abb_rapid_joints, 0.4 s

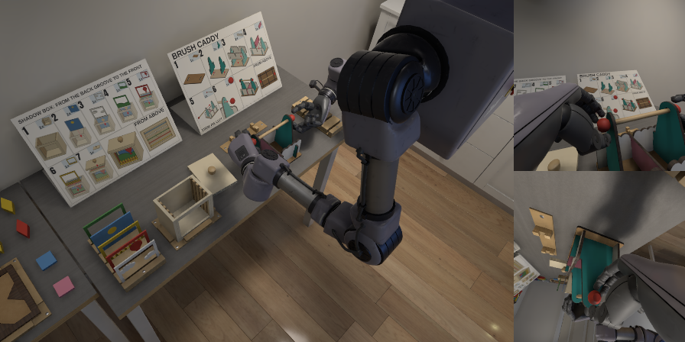R joints 5 7 76 81 -94 104, 396 -77 959, 18 93 32, -37 36 -86, 27, tips 14 25 123, 22 68 125, 5 66 125, -12 42 57, -28 40 52. L joints -22 -1 109 67 -33 -39, 403 110 962, 39 -62 -69, -87 0 -49, 29, tips 15 -26 124, 23 -72 126, 5 -69 125, -12 -42 57, -28 -40 52. Torso joints 729. Base. Camera -137 674 1828, 41 -46 -79, -70 -72 5
T_ROB_R: MoveAbsJ [4.6,7.1,75.7,81.0,-93.8,104.1], vmax, fine, tool0;
T_ROB_R: g_MoveTo 26.9;
T_ROB_R: Set_thumb [13.9,25.0,123.4];
T_ROB_R: Set_index [22.4,68.0,125.3];
T_ROB_R: Set_middle [5.0,65.7,124.5];
T_ROB_R: Set_ring [-11.7,42.2,57.1];
T_ROB_R: Set_little [-27.6,39.7,52.4];
T_ROB_L: MoveAbsJ [-22.2,-1.1,109.0,66.6,-32.6,-38.9], vmax, fine, tool0;
T_ROB_L: g_MoveTo 29.4;
T_ROB_L: Set_thumb [15.3,-26.0,124.4];
T_ROB_L: Set_index [22.7,-71.8,125.8];
T_ROB_L: Set_middle [5.0,-69.0,125.3];
T_ROB_L: Set_ring [-11.7,-42.1,57.4];
T_ROB_L: Set_little [-27.6,-39.6,52.1];
Set_torso [729.4];
Set_base [0.0,0.0,0.0];

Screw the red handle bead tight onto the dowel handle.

T_ROB_R: g_MoveTo 30.4;
T_ROB_R: Set_thumb [14.9,23.9,124.4];
T_ROB_R: Set_index [22.4,70.0,125.3];
T_ROB_R: Set_middle [5.0,68.9,125.2];
T_ROB_R: Set_ring [-11.5,40.3,65.6];
T_ROB_R: Set_little [-27.2,38.0,59.3];
T_ROB_L: g_MoveTo 38.9;
T_ROB_L: Set_thumb [15.2,-19.3,124.4];
T_ROB_L: Set_index [22.9,-73.9,124.8];
T_ROB_L: Set_middle [5.0,-73.6,125.2];
T_ROB_L: Set_ring [-11.7,-40.2,64.4];
T_ROB_L: Set_little [-27.3,-37.5,59.3];
Set_base [0.0,0.1,0.0];
